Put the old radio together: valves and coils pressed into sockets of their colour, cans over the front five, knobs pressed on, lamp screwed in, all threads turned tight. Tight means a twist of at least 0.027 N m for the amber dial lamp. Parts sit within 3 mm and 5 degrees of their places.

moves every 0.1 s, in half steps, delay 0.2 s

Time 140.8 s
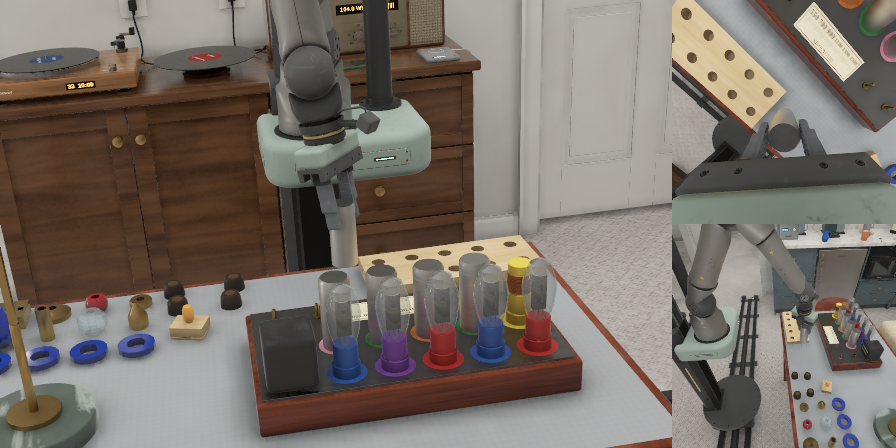C523 R496636572515598491448500414042e472511636

R573458437
R573458437
R573458437
R573458439
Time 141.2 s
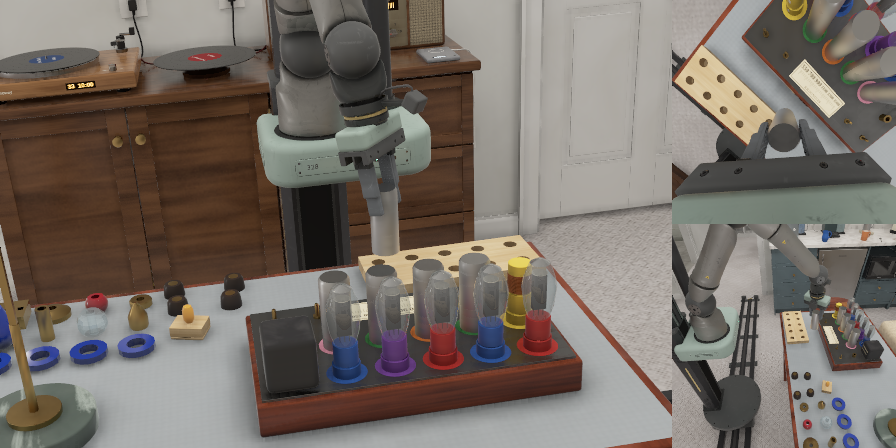C523 R512627558515598491449500414042e479513632

R573458439
R573458437
R573458437
R573458437
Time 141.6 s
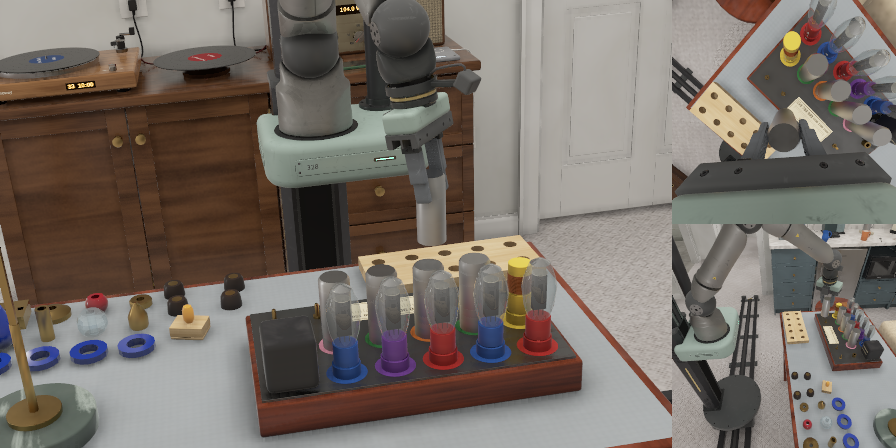C523 R528617544515598491449500414042e487518625

R573458437
R573468437
R569482441
R547512459
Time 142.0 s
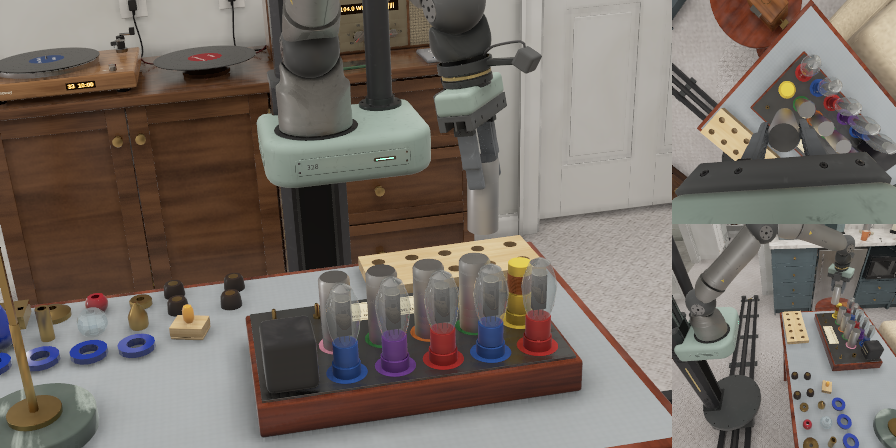C523 R544608531515599491449500414042e496528616

R524534478
R507532490
R500520496
hold
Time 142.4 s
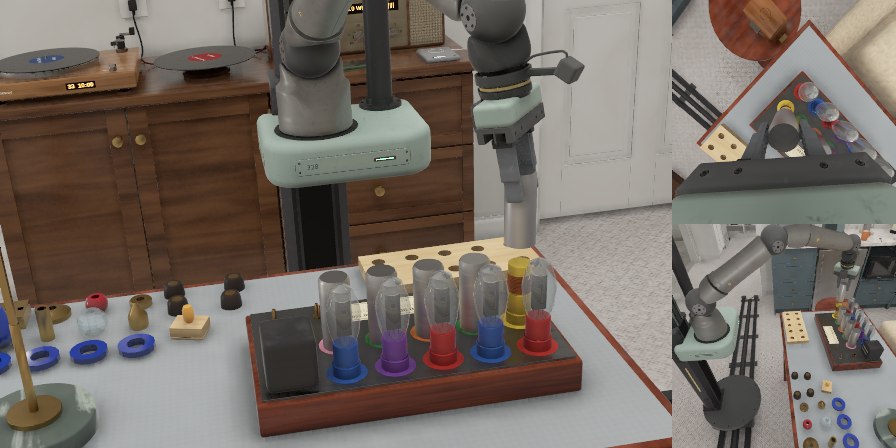C523 R553612523515598491449500414042e504540608

hold
R500500500
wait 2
R500522502
R500544500
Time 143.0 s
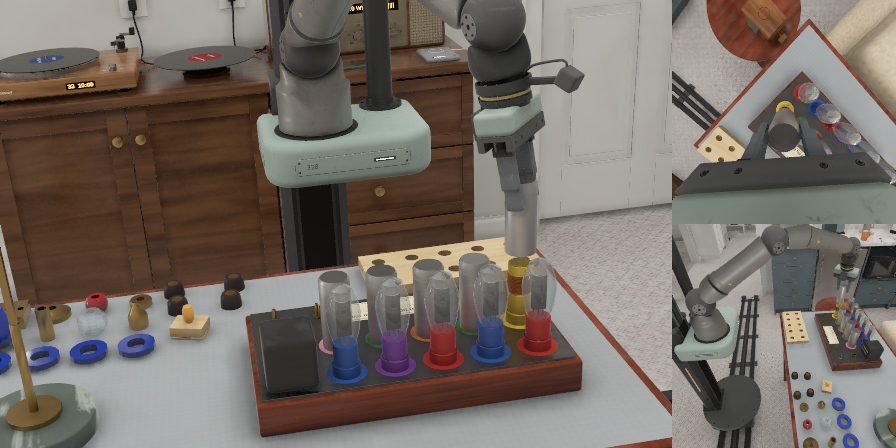C523 R553613523515598491449500414042e504541608

R500558498
R500560500
R500560502
R500558500
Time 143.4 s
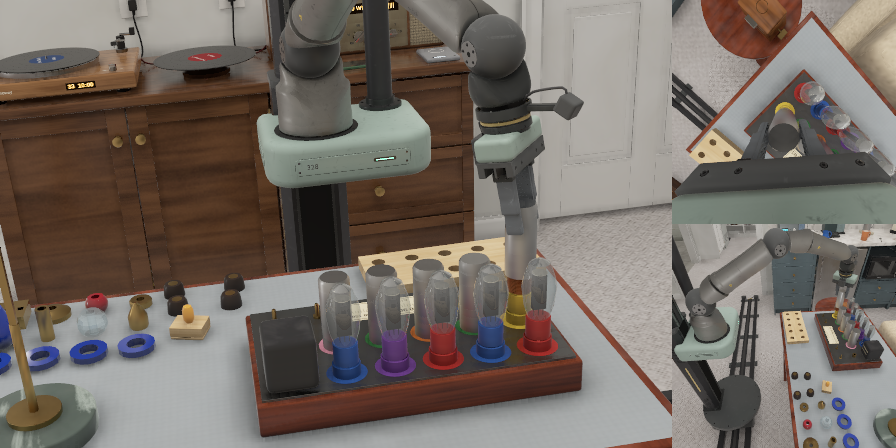C523 R553623523515598491449500414042e504543606

R500550500
R500538500
R500530500
R500526500
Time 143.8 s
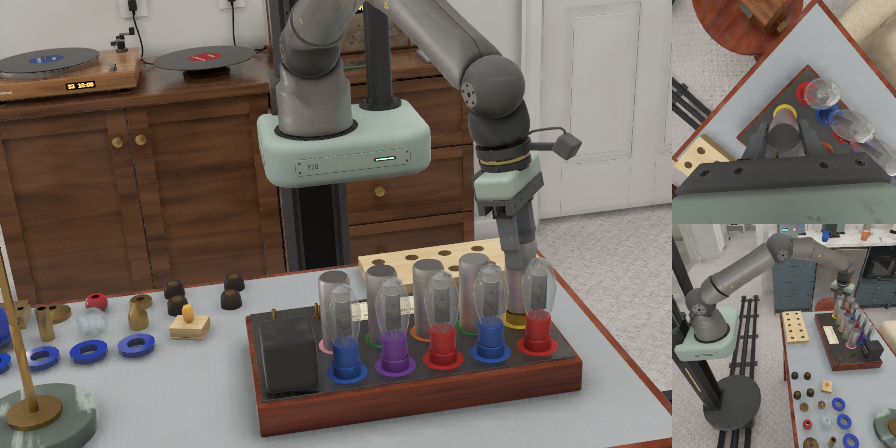C523 R553635523515598491449500414042e504547604

R500516502
hold
hold
R500504500502500500510
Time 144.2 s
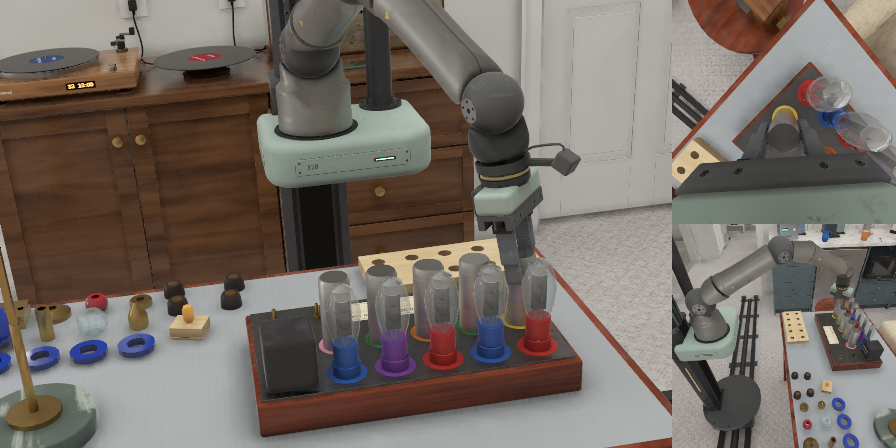C523 R553639523515598491449500414042e505549603

hold
hold
hold
hold
